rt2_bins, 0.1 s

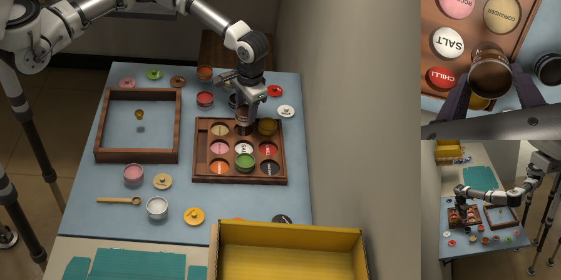R 790 -45 88, 0 0 -100, -41 91 0, 51. Base. Camera 573 -955 1026, 9 65 -75, 99 -11 2

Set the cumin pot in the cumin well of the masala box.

0 128 127 121 128 128 128 158 128 128 128
